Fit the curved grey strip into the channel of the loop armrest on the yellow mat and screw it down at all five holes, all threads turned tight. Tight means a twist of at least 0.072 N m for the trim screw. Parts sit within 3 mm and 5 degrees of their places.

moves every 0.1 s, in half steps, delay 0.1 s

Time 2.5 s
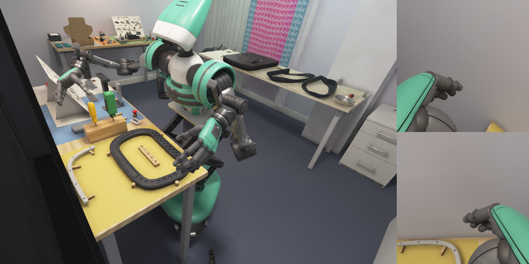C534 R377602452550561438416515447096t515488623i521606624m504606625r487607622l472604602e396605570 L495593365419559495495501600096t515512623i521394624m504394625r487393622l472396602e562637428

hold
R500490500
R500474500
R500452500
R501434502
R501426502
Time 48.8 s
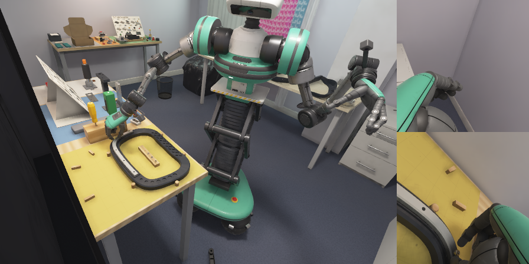C534 R416651451486598517417498444007t515531624i515562626m506544573r490540565l479539558e453587540 L615562378428559463454501589096t515512623i521394624m504394625r487393622l472396602e644609461

R532462487500498500500
R561474474500494500500
R586492461500492500500e509520476
R596502458502492499500
R599506455502490499500
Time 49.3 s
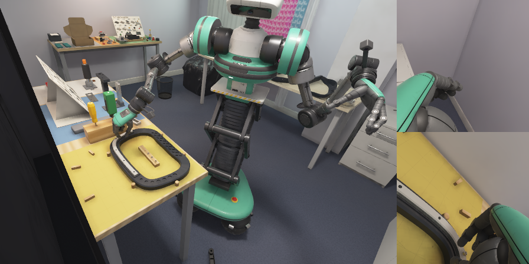C534 R429644445485598516419497441007t515531624i515562626m507543574r490540566l478539559e453588538 L615562378428559463454501589096t515512623i521394624m504394625r487393622l472396602e644609461

R599506455500490500500
R600508457500490500500
R595514460500492500500
R574530468500494500500
R547546478500496500500
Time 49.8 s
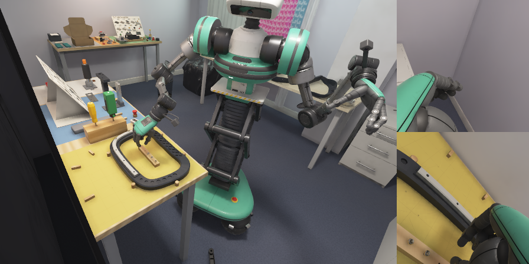C534 R453647435484598515424498435007t515531624i515562626m507543574r490540566l478539559e460597528 L615562378428559463454501589096t515512623i521394624m504394625r487393622l472396602e644609461

R522548489
R506540499499498498500
R500522500
hold
R500498500500500500500
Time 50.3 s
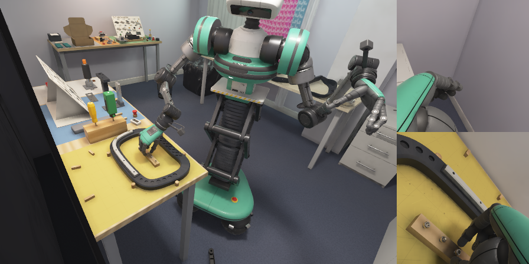C534 R458656433484598515426498433007t515531624i515562626m507543574r490540566l478539559e464601526 L615562378428559463454501589096t515512623i521394624m504394625r487393622l472396602e644609461

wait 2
R500502500t500504500i501494500
R500504500
R500504500t500504500
Ri500496499
Rt501507498i501492497m500500498r500500498l501500498
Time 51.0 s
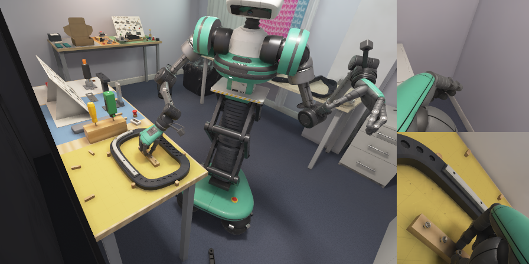C534 R458656433484598515426498433001t515535624i516557626m506543574r490540566l478539559e465601526 L615562378428559463454501589096t515512623i521394624m504394625r487393622l472396602e644609461

Rt501505499i501494498m500500497r500500497
Rt501504499m500500497l501500497
Rm500500497r500500497
Rm500500497l500501498
R501500502t500503499r500501498
Rm500500498l500501499
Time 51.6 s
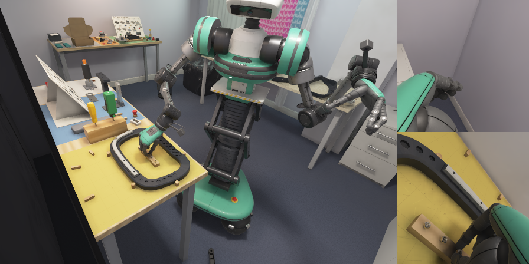C534 R458656433484598515426498433000t515536624i516557626m507543570r490540562l479539556e465601526 L615562378428559463454501589096t515512623i521394624m504394625r487393622l472396602e644609461

Rr500501499
hold
hold
R501488502e492492498
R501476502i500495499
R500456500
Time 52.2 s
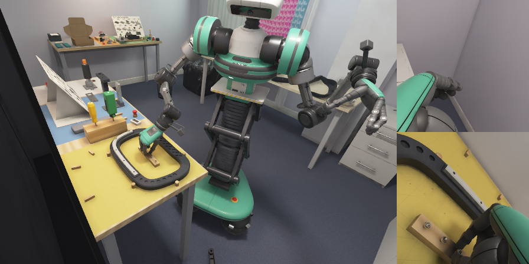C534 R458656433484598515426498433000t515536624i516557626m507544568r490541561l479540555e464601526 L615562378428559463454501589096t515512623i521394624m504394625r487393622l472396602e644609461

R494446499t500502499i500497499m500500501r500500501
R463444497l500500501
R430454496t500501500i500499499m500500502
R400470493t500502500r500500501
R386486495t501503500i500498500l501499501
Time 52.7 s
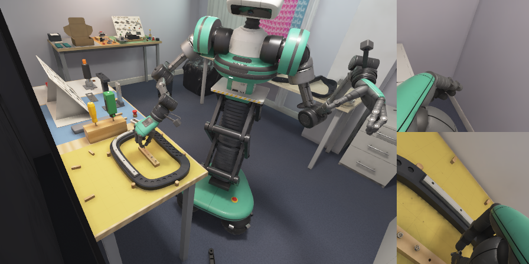C534 R451644432484598515426498433000t515535624i516556625m507543569r490541561l478540555e460597526 L615562378428559463454501589096t515512623i521394624m504394625r487393622l472396602e644609461

R386498497
R397502497t501503499
R425514499
R451520500t500502499m500500501
R478522502t500501500r500500501l500500501
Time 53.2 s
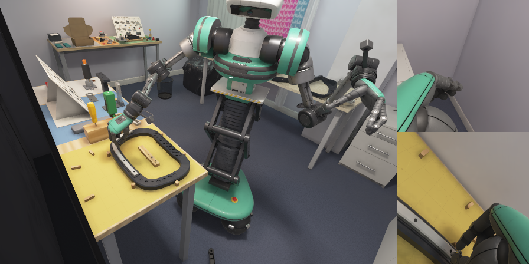C534 R425644431485598515426499433000t515536624i516556626m507543570r490541562l479539556e455592526 L615562378428559463454501589096t515512623i521394624m504394625r487393622l472396602e644609461

R489512502i500498499m500500502e497496502
Rt500501500r500500501
Rr500500501l500500501
Ri500499500
Rm500500501r500500501
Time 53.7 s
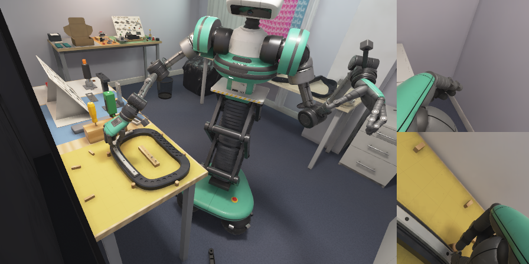C534 R422647431484598515426498433000t515535624i516556626m507543572r490541563l479539557e455591526 L615562378428559463454501589096t515512623i521394624m504394625r487393622l472396602e644609461

Rt500501500
R503502498501500502500
R505504497505500504500l500500501
R504506495508500505500
R501506497
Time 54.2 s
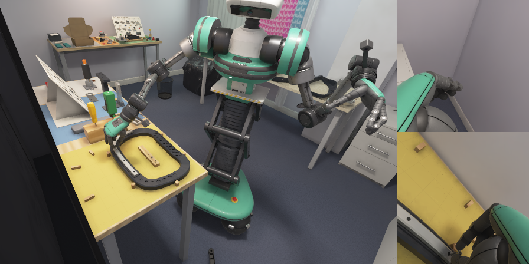C534 R423647431483597516426498433000t515535625i516556626m507543573r490541564l479539558e455591525 L615562378428559463454501589096t515512623i521394624m504394625r487393622l472396602e644609461

R497504499r500499501
R498504501
hold
R498502501
R500504500
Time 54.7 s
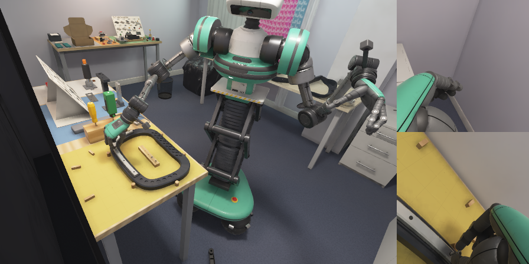C534 R422649431482597518426499433000t515535625i516556626m507543573r490540565l478539559e456592524 L615562378428559463454501589096t515512623i521394624m504394625r487393622l472396602e644609461

R500506500
hold
hold
hold
R500504500
R500506500
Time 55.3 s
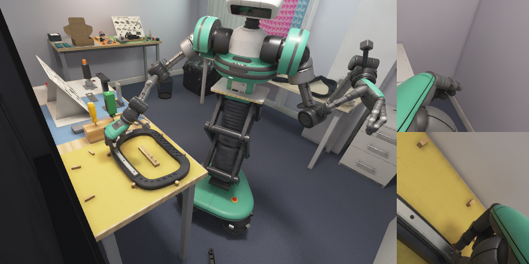C534 R422649431482597518426499433000t515535625i516556626m507543573r490540565l478539559e456592523 L615562378428559463454501589096t515512623i521394624m504394625r487393622l472396602e644609461

R500508500
R500506500
hold
hold
hold
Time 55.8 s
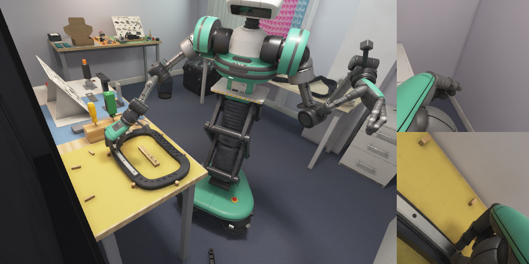C534 R422651431482597518426499433000t515535625i516556626m507543573r490540565l478539559e457593523 L615562378428559463454501589096t515512623i521394624m504394625r487393622l472396602e644609461

Rt500501500i500499500
Rt501500500i500499500
Rt500499500i500501500
Rt500498500i500502500
Rt500497500i500503500
R500500500t500496500i499506500
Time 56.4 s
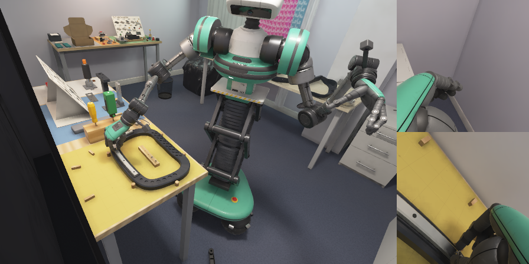C534 R422651431482597518426499433001t515534625i516557626m507543573r490540565l478539559e457593523 L615562378428559463454501589096t515512623i521394624m504394625r487393622l472396602e644609461

Rm500500501
hold
Rr500500501
Ri500501499
hold
Rt500501500
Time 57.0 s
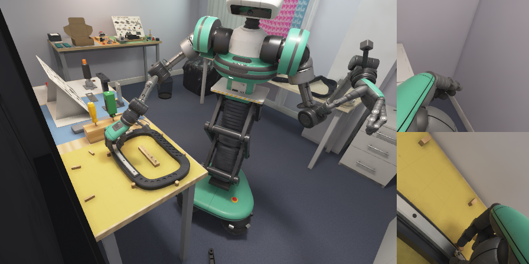C534 R422651431482597518426499433008t515530625i515563626m507543574r490540566l478539559e457593523 L615562378428559463454501589096t515512623i521394624m504394625r487393622l472396602e644609461

R501488502
R503466501
R525458499499498498500
R564470494497496499500
R597490490499496498500
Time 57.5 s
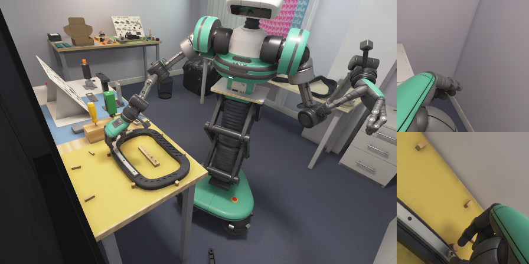C534 R424646431482597518426499433007t515531625i515563625m507543574r490540566l478539559e456592524 L615562378428559463454501589096t515512623i521394624m504394625r487393622l472396602e644609461

R614500487499496498500
R616506487499496498500e523524488
R618510486496494498500e524524485
R605520487
R584540491499496498500
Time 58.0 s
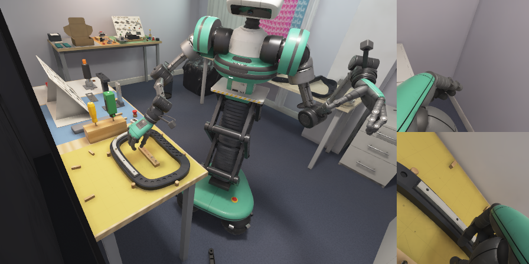C534 R451645428482597515429498430007t515531625i515563625m507543574r490540566l478539559e460597523 L615562378428559463454501589096t515512623i521394624m504394625r487393622l472396602e645609461

R551548495
R522548498
R504534500
hold
hold
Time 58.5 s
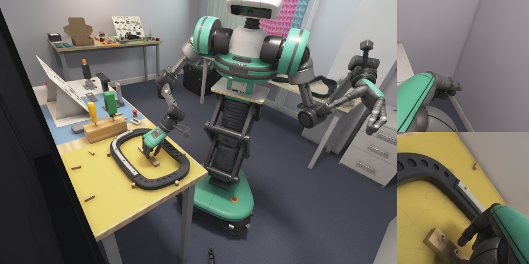C534 R463655427483597514430498429007t515531625i515563625m507543574r490540566l478539559e466602521 L615562378428559463454501589096t515512623i521394624m504394625r487393622l472396602e645609461

hold
R500502500t500504500i500499501
R500504500t500506500i500496501
R500504500
Rt500503499i500496499
Ri500496499
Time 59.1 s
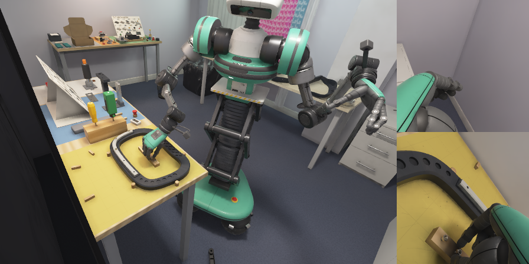C534 R463656427483598514430498429002t515535625i515560626m507543574r490540566l478539559e467602521 L615562378428559463454501589096t515512623i521394624m504394625r487393622l472396602e645609461

Ri500497499
hold
Rt501506498i501495498m500500499r500501498
Rt501508498i501494498m500500497r500500497l501500497
Ri501493498
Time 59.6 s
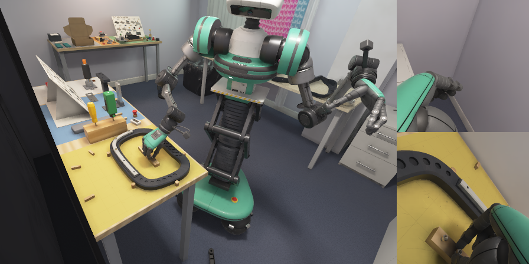C534 R463656427483598514430498429000t515536624i516558625m507543574r490540566l478539559e467602521 L615562378428559463454501589096t515512623i521394624m504394625r487393622l472396602e644609461

Rt501507498m500500497r500500497
Rm500500497r500500497l500500498
Rm500500497l500500498
Ri501494498m500500497r500500497l500500498
hold
R500494500t501505498i501495498m500500497r499501498l500501499
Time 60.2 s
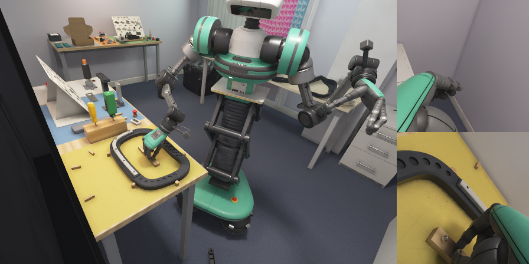C534 R463656427483598514430498429000t515536624i516558625m507544568r491540561l479540554e467602521 L615562378428559463454501589096t515512623i521394624m504394625r487393622l472396602e645609461

R500484500t501504499i501496499m500500498
R500470500m499500500r499502500
R498458501i500498499r500501501l500500501
R487450494500498500500t500502499i500498499m500500502
R467446485500496500500m500500502r500500502
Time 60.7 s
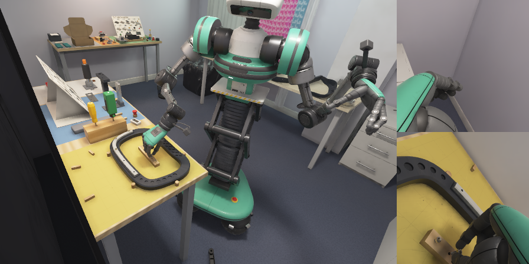C534 R463651427483598514430498429000t515537624i516557625m506544566r490541559l478541554e466601521 L615562378428559463454501589096t515512623i521394624m504394625r487393622l472396602e645609461

R443454472500494500500m500500502l501500501
R419474463500492500500t500502500e476470480
R408490458500490500500i500498500m500500501
R409500459500490500500m500500501l500499501
R427510470
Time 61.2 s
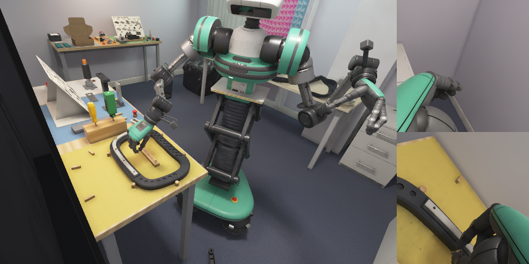C534 R448643419482598513434498425000t515537624i516557625m506544569r490541561l479540555e461596517 L615562378428559463454501589096t515512623i521394624m504394625r487393622l472396602e644609461

R449520482498496501500
R471522494t500503499r500500501
R486516499
R494508501
Ri500497499
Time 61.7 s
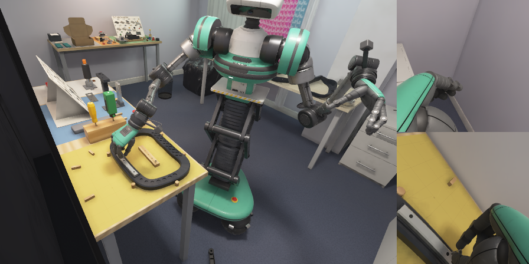C534 R436647415482598512437498423000t515537624i516558626m506544569r490541562l478539556e460594514 L615562378428559463454501589096t515512623i521394624m504394625r487393622l472396602e644609461

hold
hold
R504502500498500501500
R507506500498500504500
R507508500498500504500
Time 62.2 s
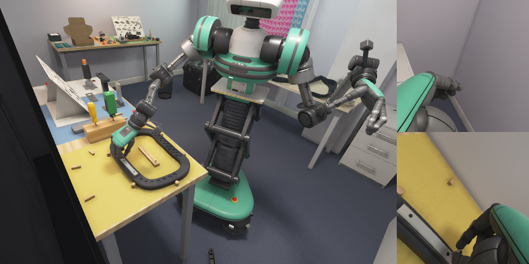C534 R436647415481598512437497423000t515537624i516557625m506544569r490541562l478539556e460594514 L615562378428559463454501589096t515512623i521394624m504394625r487393622l472396602e644609461

R502506499
R497504499
R496504500
hold
R498502501
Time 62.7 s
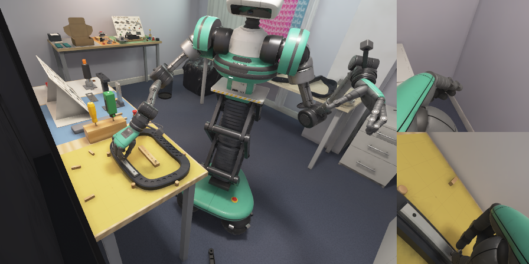C534 R436649415480597511437495423000t515537624i516557625m506544569r490541562l478539556e461595514 L615562378428559463454501589096t515512623i521394624m504394625r487393622l472396602e644609461

R500504500
hold
R501504502
hold
hold
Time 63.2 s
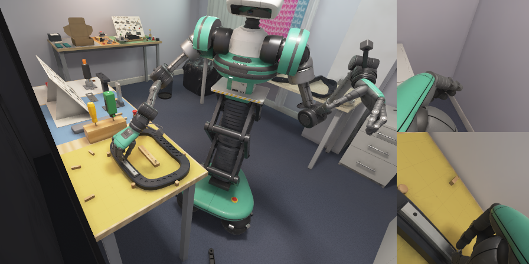C534 R436650415480597511437495423000t515537624i516557625m506544569r490541562l478539556e461595514 L615562378428559463454501589096t515512623i521394624m504394625r487393622l472396602e644609461

hold
R500502500
R500506500
R500508500
R500508500
hold
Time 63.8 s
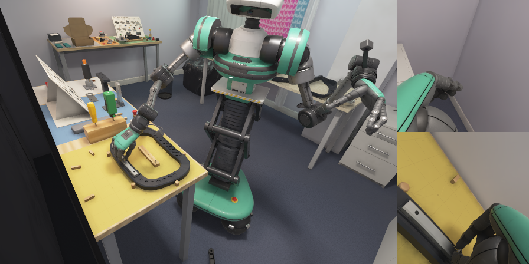C534 R436651415480597511437495423000t515537624i516557625m506544569r490541562l478539556e461595514 L615562378428559463454501589096t515512623i521394624m504394625r487393622l472396602e644609461

hold
hold
Rt500502500i500498500
Rt500501500i500499500
Rt500499500i500501500
Rt500499500
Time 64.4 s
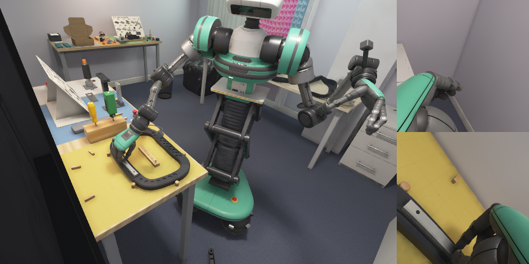C534 R436651415480597511437495423000t515537624i516558626m506544569r490541562l478539556e461596514 L615562378428559463454501589096t515512623i521394624m504394625r487393622l472396602e644609461

Rt500498500i500502500
Rt500497500i499503500
Rt500496500i499504500
Rm500500502r500500502l500500502
hold
